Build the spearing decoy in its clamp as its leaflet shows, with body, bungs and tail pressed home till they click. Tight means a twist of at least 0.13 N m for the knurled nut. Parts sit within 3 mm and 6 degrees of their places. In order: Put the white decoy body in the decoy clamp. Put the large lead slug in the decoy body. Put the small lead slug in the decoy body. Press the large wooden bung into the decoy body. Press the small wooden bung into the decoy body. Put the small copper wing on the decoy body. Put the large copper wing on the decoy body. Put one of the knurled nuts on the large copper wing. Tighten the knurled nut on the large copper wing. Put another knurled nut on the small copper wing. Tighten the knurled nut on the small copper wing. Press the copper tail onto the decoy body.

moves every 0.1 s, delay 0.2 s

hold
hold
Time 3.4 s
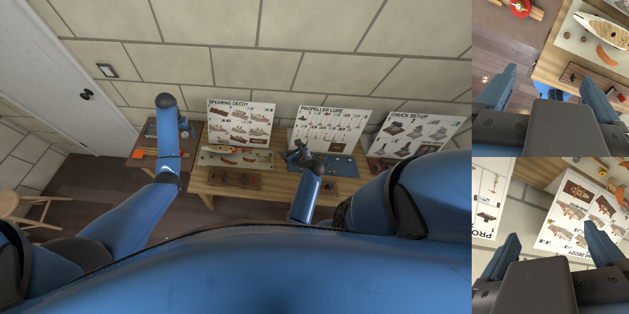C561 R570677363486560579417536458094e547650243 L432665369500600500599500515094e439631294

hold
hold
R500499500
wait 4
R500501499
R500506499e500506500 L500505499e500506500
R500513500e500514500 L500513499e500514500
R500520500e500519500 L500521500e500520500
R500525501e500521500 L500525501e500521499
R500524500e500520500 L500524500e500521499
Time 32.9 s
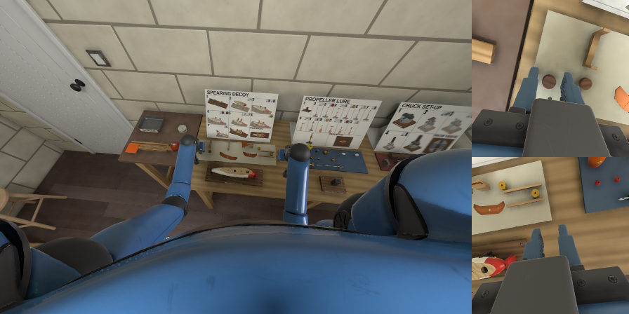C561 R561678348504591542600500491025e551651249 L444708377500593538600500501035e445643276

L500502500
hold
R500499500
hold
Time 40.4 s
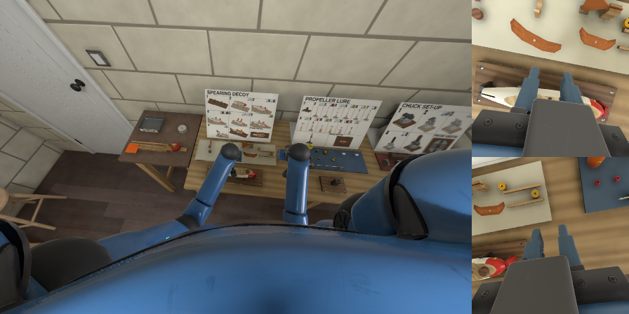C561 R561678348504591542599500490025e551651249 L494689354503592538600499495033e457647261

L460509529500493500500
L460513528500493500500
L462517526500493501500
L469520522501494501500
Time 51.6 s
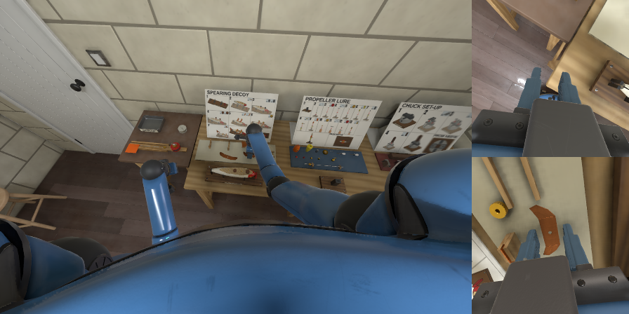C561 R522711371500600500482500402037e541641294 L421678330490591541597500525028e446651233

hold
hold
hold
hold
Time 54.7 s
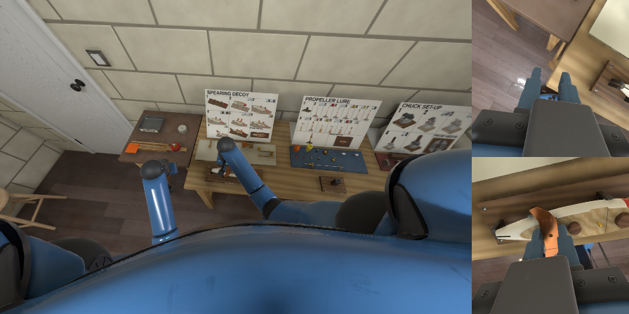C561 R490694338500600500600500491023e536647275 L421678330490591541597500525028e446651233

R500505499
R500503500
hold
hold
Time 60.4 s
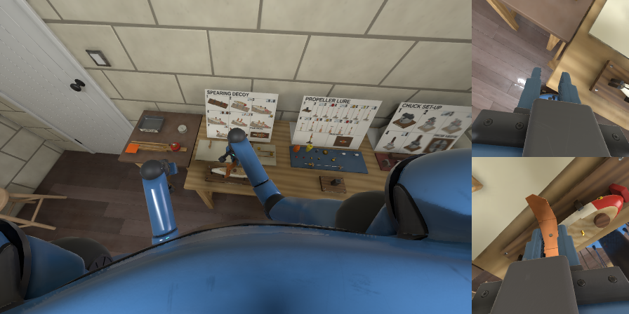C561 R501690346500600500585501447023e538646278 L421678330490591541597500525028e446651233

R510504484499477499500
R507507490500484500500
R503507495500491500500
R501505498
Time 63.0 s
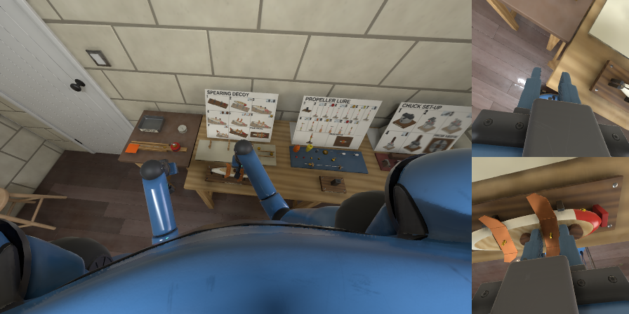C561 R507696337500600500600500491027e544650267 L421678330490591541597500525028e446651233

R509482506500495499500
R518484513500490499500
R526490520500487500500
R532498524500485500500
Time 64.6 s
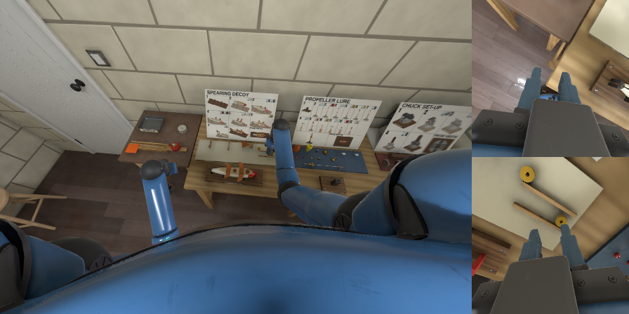C561 R552702370500600499578501562031e551643290 L421678330490591541597500525028e446651233

R503507502
R501502501500499500500
R500500500
hold
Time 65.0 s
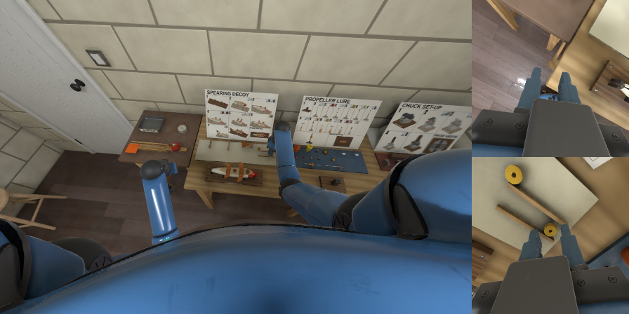C561 R555707372500600500573500568031e553642293 L421678330490591541597500525028e446651233

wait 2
R500503500
R500507499
R500507499
R500505499500500500469
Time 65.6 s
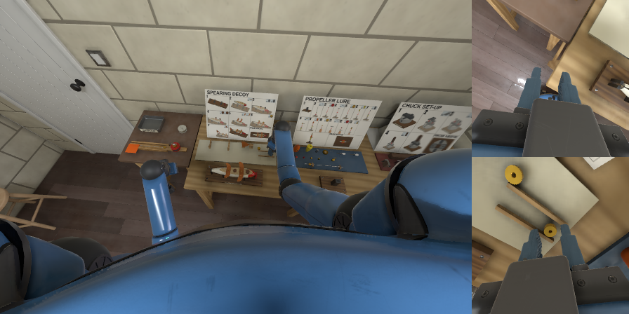C561 R555707372500600500573500569031e553642293 L421678330490591541597500525028e446651233

R500503500
hold
R500500500
R500500500
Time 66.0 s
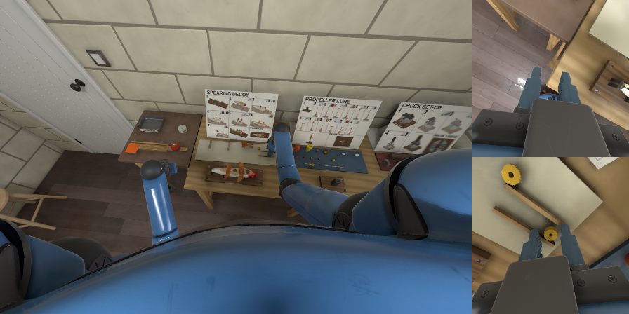C561 R555710372500600500573500569031e553642293 L421678330490591541597500525028e446651233

hold
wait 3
R500493500
R500485500500498500500
R496477497500486500500
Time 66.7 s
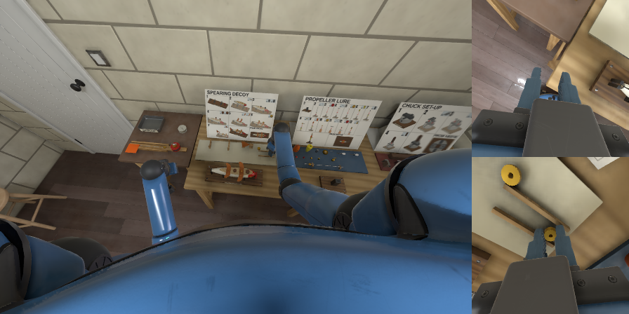C561 R555710372500600500573500569018e553642293 L421678330490591541597500525028e446651233

R492472494500473500500
R487471490500464500500
R483472487500458500500
R478477483500456500500
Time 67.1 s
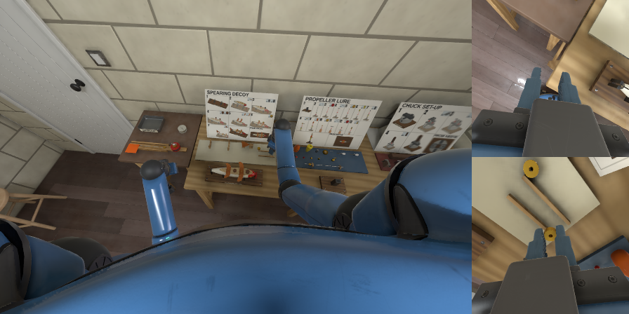C561 R554701371500600500557500582018e552643291 L421678330490591541597500525028e446651233

R474482481499456500500
R471487478499456499500
R468491477500456500500
R467493476500456500500
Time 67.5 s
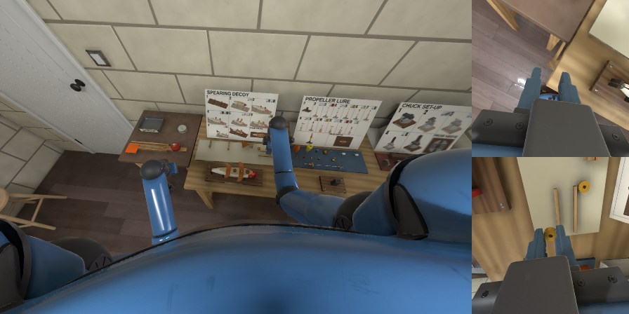C561 R544690364500600500494500600018e549645285 L421678330490591541597500525028e446651233

R467494475499457500500
R466495474499457500500
R466496475500456500500
R467498476500456501500
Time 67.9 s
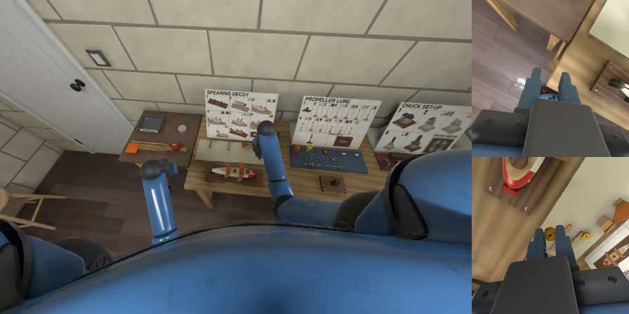C561 R530687353501600500433500574018e546648277 L421678330490591541597500525028e446651233

R469500477499458501500
R473504479499462500500
R478507484500468500500
R485509489500476500500
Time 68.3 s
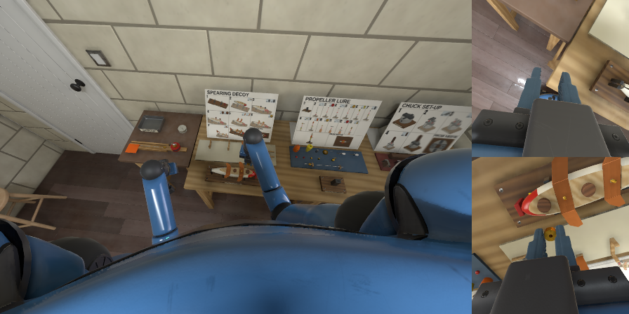C561 R515686342500600500401500516018e544649271 L421678330490591541597500525028e446651233

R490509492500483500500
R495507496500491501500
R499505499
hold
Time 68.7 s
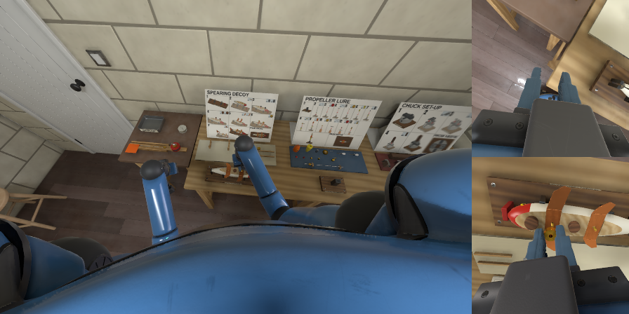C561 R508689337501600500403501477018e544650268 L421678330490591541597500525028e446651233

hold
hold
R500500500
R500502500
R500503500
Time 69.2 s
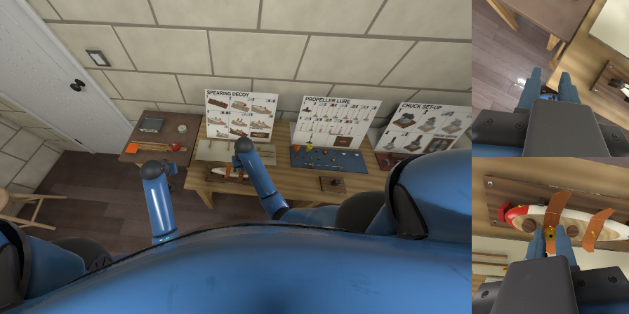C561 R508691336500600500403500475018e544650267 L421678330490591541597500525028e446651233

R500504500
R500506500
R500507500
hold
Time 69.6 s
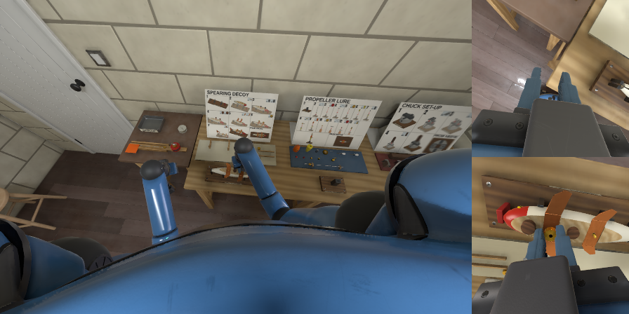C561 R507693337500600500403500475018e544650267 L421678330490591541597500525028e446651233

hold
hold
R500502500500525500500
R500502500500549500500
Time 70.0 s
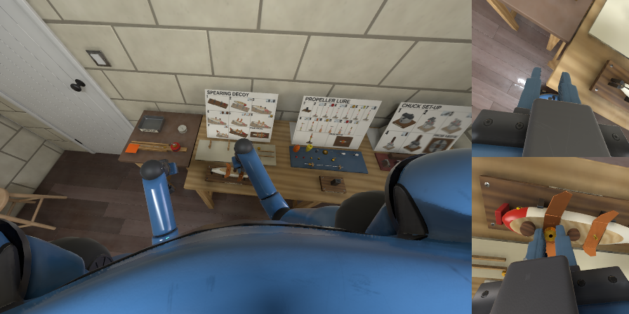C561 R507694337500600500403500475018e544650267 L421678330490591541597500525028e446651233

R500502500500557500500
R500502500499559500500
R500502500499559500500
R500502500500559500500
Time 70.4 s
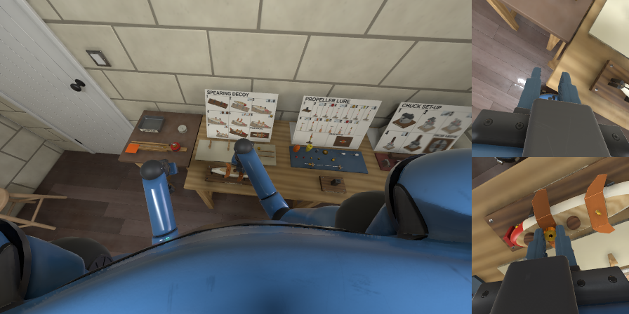C561 R507694337500600500410500543018e544650267 L421678330490591541597500525028e446651233

R500502500500559500500
R500502500500559500500
R500502500500559500500
R500502500500559500500
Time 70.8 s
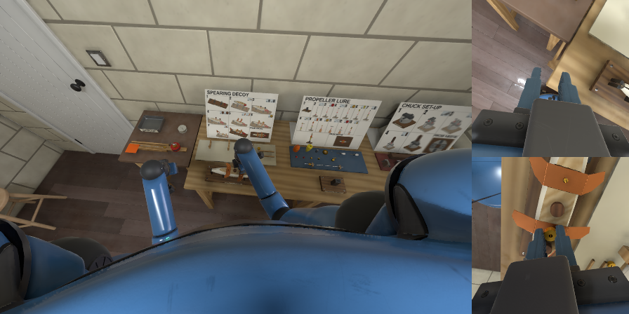C561 R507694337500600500477500597018e544650268 L421678330490591541597500525028e446651233

R500502500500559501500
R500502500500559501500
R500502500500559500500
R500502500500559500500
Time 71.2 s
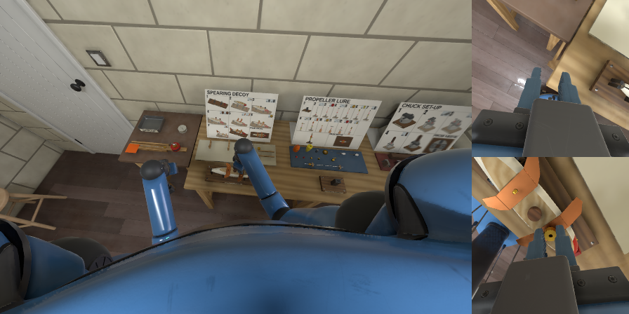C561 R508694337500600500562500579018e544650267 L421678330490591541597500525028e446651233

R500502500500559500500
R500502500500558500500
R500502500500558501500
R500502500500559501500
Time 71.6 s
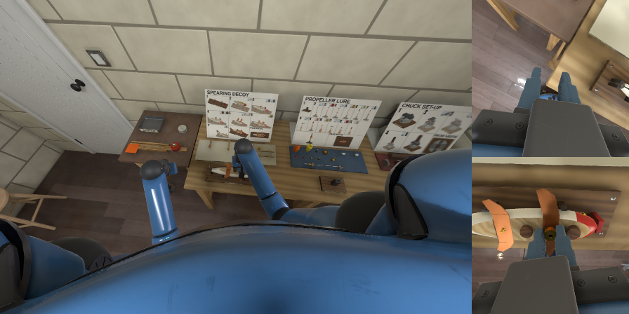C561 R507694337500600500600500501018e544650267 L421678330490591541597500525028e446651233

R500502500500560500500
R500502500500559500500
R500502500500558501500
R500502500500559501500
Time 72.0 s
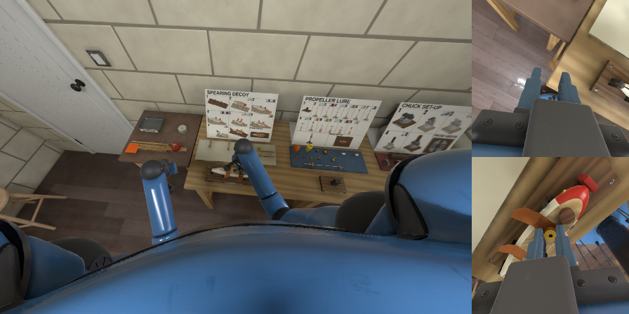C561 R507694337500600500564500423018e544650267 L421678330490591541597500525028e446651233

R500502500500559500500
R500502500500559500500
R500501500500559500500
R500502500500554500510
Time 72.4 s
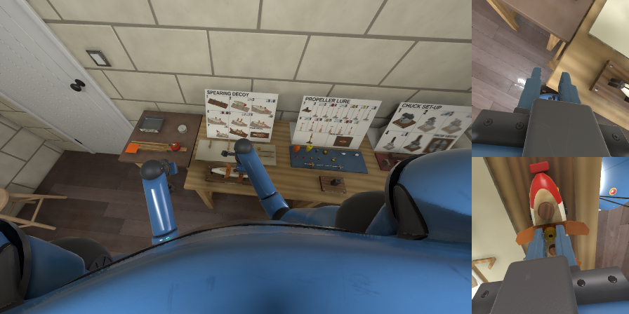C561 R507694337500600500491500400018e544650267 L421678330490591541597500525028e446651233

R500502500500534500506
hold
R500501500500502500500
hold
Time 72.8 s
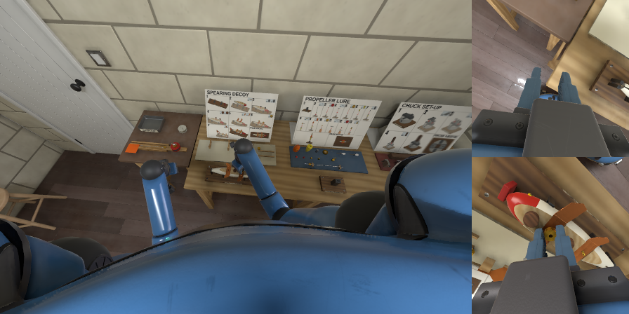C561 R507694337500600500426500433019e544650267 L421678330490591541597500525028e446651233

hold
hold
hold
hold
R500500500500476500500
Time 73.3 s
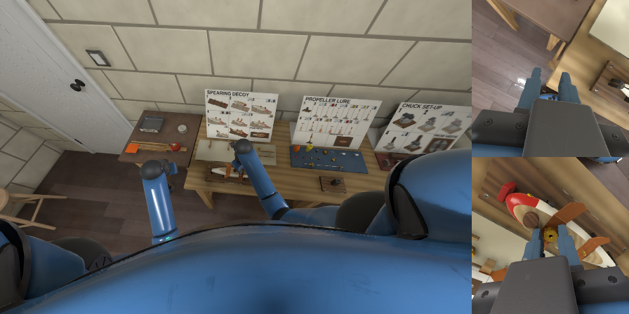C561 R507694337500600500426500433024e544650267 L421678330490591541597500525028e446651233

R500500500500451500500
R500500500500443500500
R500500500500441500500
R500500500500441500500
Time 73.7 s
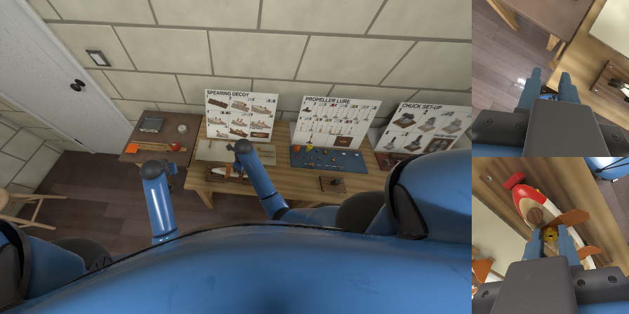C561 R507694337500600500455500411024e544650267 L421678330490591541597500525028e446651233

R500500499500442500500
R500500500500442500500
R500500500500442500500
R500500500500442499500
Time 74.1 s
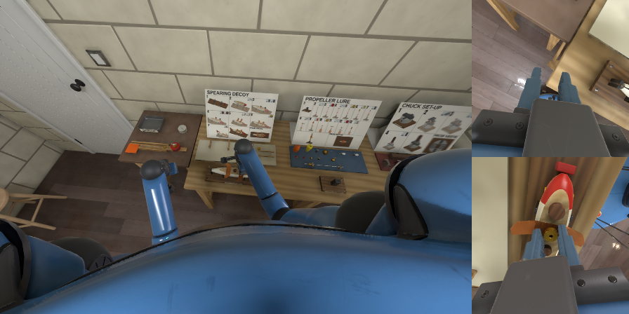C561 R507694337500600500542500409024e544650267 L421678330490591541597500525028e446651233

R500500500500442499500
R500499500500442500500
R500499500500441500500
R500500500500441500500
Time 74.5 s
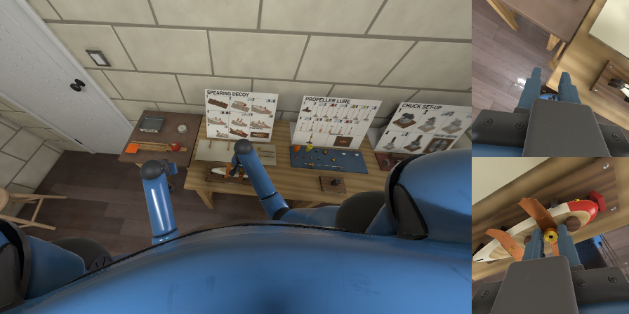C561 R507694337500600500597500475024e544650267 L421678330490591541597500525028e446651233

R500500500500442500500
R500500500500442500500
R500500500500441499500
R501500500500442499500
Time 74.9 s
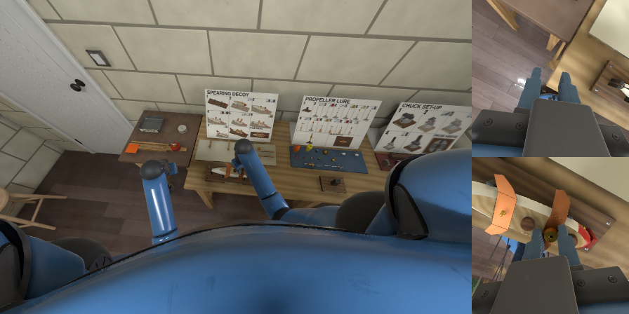C561 R507694337500600500580500560024e544650267 L421678330490591541597500525028e446651233

R500499499500442500500
R500499499500442500500
R500500500500442500500
R500500500500441500500
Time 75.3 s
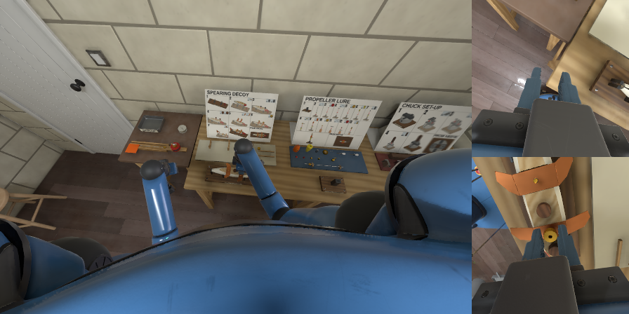C561 R508694337500600500503500600024e544650267 L421678330490591541597500525028e446651233

R500500500500442500500
R500500500500442500500
R500500500500446500477
R500499500500466500500
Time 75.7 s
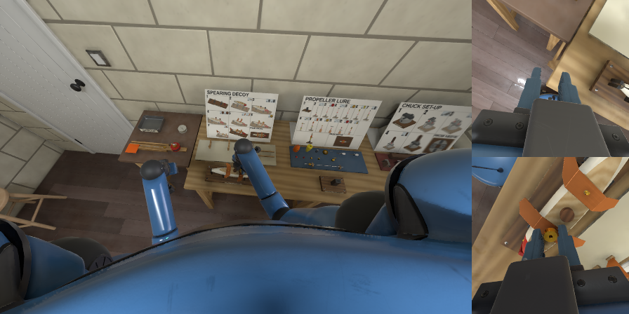C561 R507694337500600500424500565024e544650267 L421678330490591541597500525028e446651233

hold
R500500500
R500500500500500500500
hold
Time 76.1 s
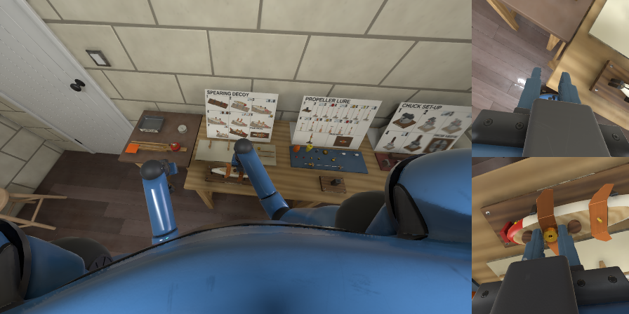C561 R507694337500600500402500518024e544650267 L421678330490591541597500525028e446651233

hold
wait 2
R500500500500525500500
R500500500500550500500
R500500500500557500500
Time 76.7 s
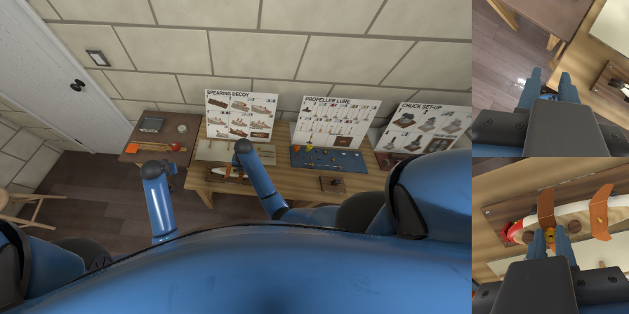C561 R507694337500600500402500518017e544650267 L421678330490591541597500525028e446651233

R500500500500558500500
R500500500500559500500
R500500500500558500500
R500500500500558500500
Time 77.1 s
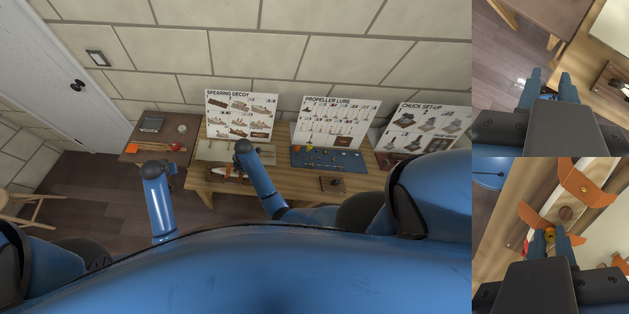C561 R508694337500600500446500584017e544650267 L421678330490591541597500525028e446651233

R500500500500558500500
R500500500500558500500
R500500500500559500500
R500500500500559500500
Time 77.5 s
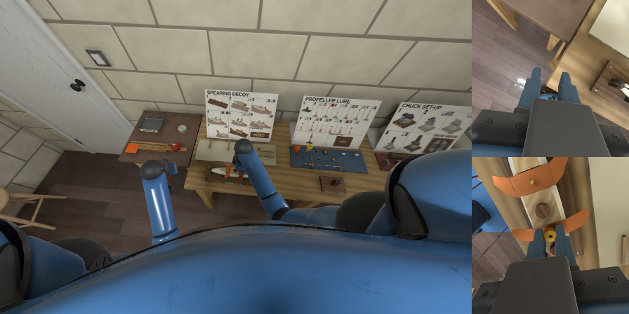C561 R508694337500600500521500598017e544650267 L421678330490591541597500525028e446651233

R500500500500558500500
R500500500500558500500
R500500500500558500500
R500500500500558500500
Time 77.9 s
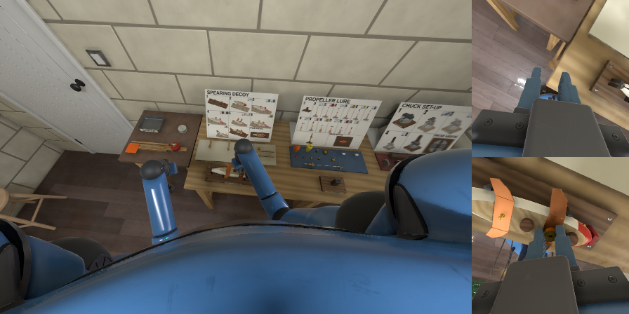C561 R508694337500600500594500534017e544650267 L421678330490591541597500525028e446651233

R500500500500558500500
R500500500500558500500
R500500500500559500500
R500500500500559500500
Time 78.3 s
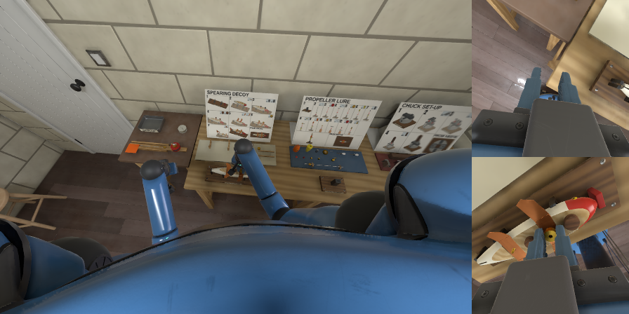C561 R507694336500600500586500449017e544650267 L421678330490591541597500525028e446651233

R500500500500558500500
R500500500500558500500
R500500500500559500500
R500500500500558500500
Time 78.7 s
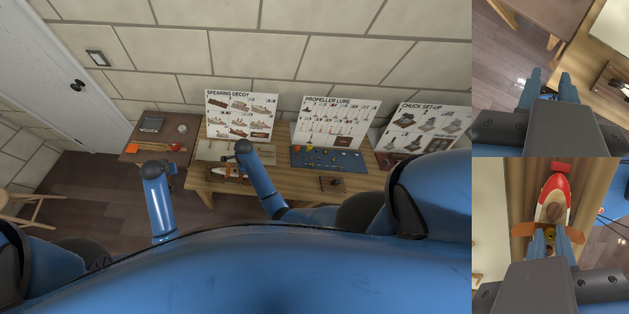C561 R507694337500600500513500401017e544650267 L421678330490591541597500525028e446651233

R500500500500554500510
R500500500500534500507
hold
R500500500500502500500
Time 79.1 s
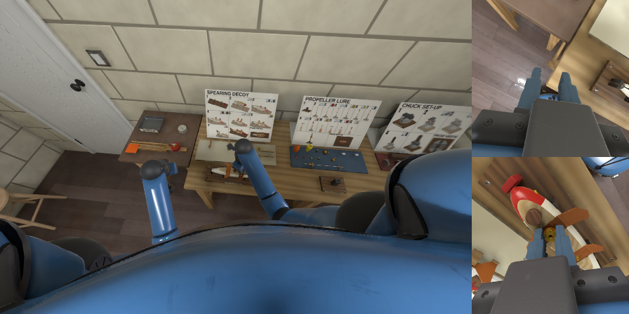C561 R507694337500600500433500426017e544650267 L421678330490591541597500525028e446651233

hold
hold
hold
hold
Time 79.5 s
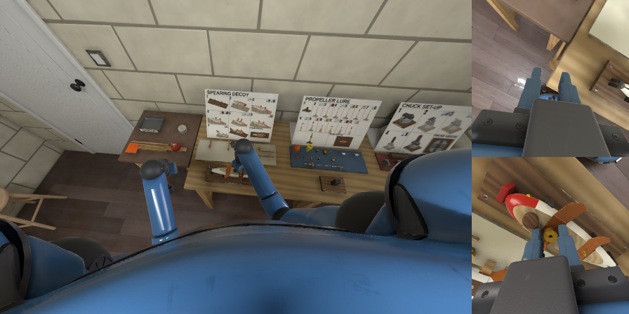C561 R507694337500600500425500434024e544650267 L421678330490591541597500525028e446651233

R500499500500475500500
R500499500500450500500
R500500500500442500500
R500500500500442500500
R500500499500442500500
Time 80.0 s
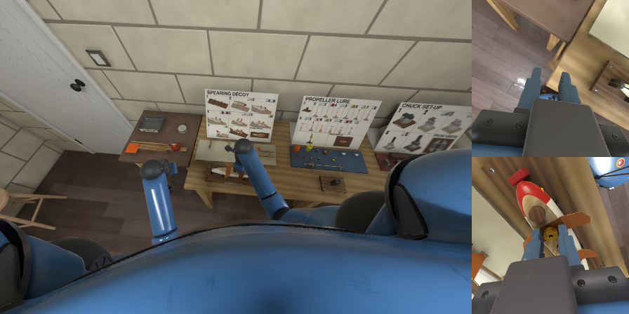C561 R507694337500600500465500406024e544650267 L421678330490591541597500525028e446651233

R500500499500442500500
R500500500500441500500
R500499500500441500500
R500499500500442500500
